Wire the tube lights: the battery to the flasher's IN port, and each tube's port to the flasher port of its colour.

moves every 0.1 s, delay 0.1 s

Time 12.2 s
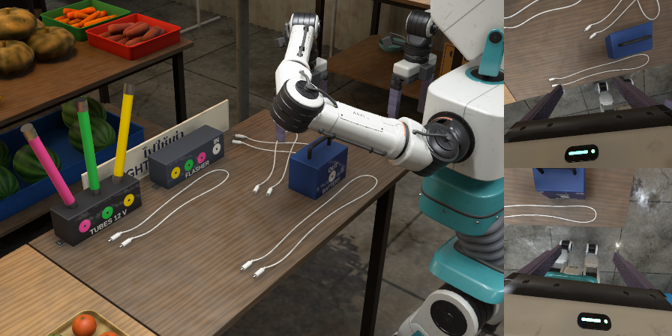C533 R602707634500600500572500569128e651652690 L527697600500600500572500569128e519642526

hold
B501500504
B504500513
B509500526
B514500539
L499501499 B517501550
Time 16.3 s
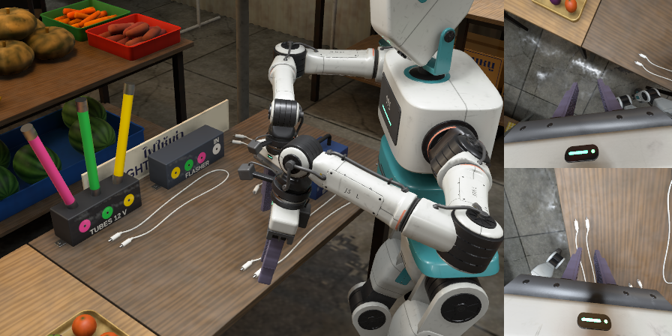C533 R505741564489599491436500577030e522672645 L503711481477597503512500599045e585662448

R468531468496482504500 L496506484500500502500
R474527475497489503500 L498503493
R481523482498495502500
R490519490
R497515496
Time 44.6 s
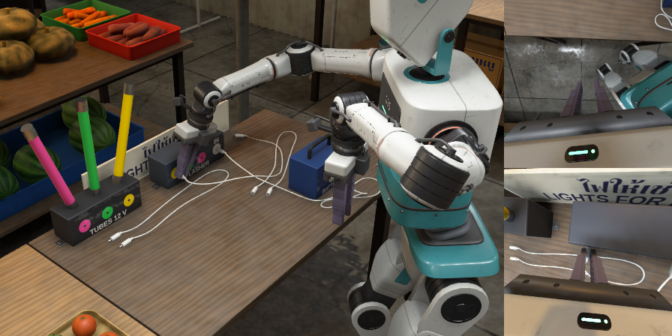C533 R445758642467594494561526575010e532682681 L547713532500600500549500587029e569639461

hold
R494499505
R490500508
R488500510
R486500512502501504500
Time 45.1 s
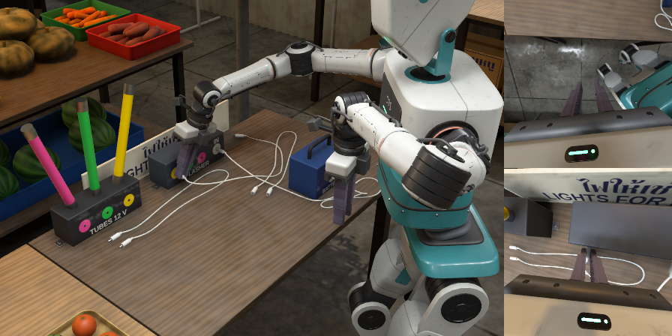C533 R445758642469595494561525575010e532683680 L547713532500600500549500587029e570639461

R486500512
hold
R492500506
R497500502501501503500
R498500502
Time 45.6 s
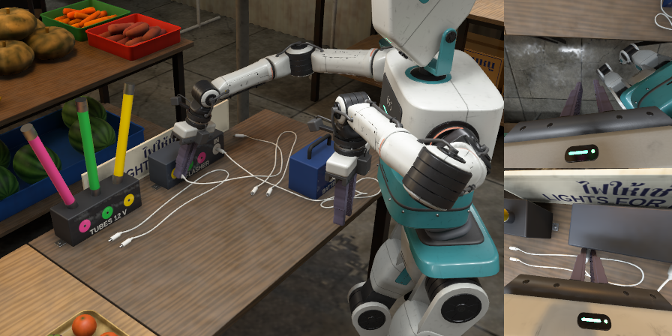C533 R445758643468595494561525575011e532683680 L547713532500600500549500587029e570639461

R498500502
hold
hold
R499500500
R501500499
hold
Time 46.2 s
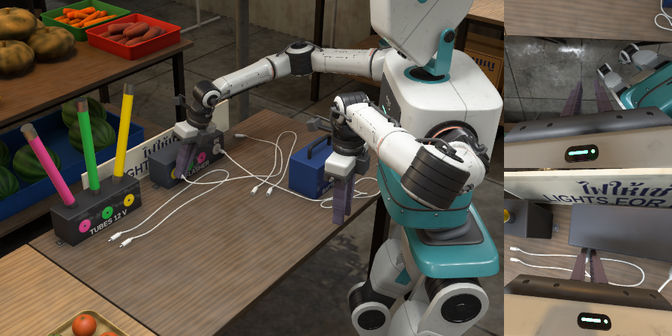C533 R445758643467594494561526575010e533683681 L547713532500600500549500587029e569639461

hold
R501500499500500500515
hold
hold
hold
R501500500
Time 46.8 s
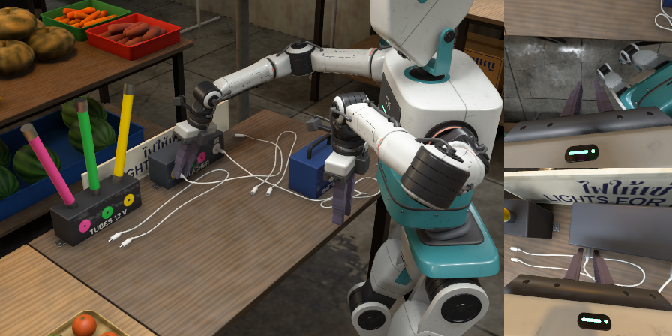C533 R445758642467594494561526575025e533683681 L547713532500600500549500587029e569639461

hold
R501498500
R507487499
R515475499
R526468502501498498500e511480520
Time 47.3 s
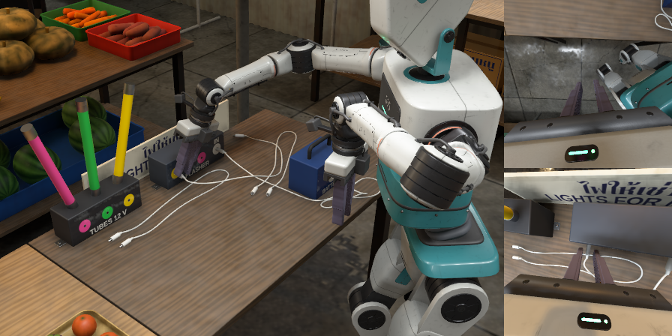C533 R448752642466594494561526575025e534680685 L547714532500600500549500587029e569639461

R537467505501494495503
R544466507502490492500
R548466509503488489504
R550464509503487487500
R551464509504486487500
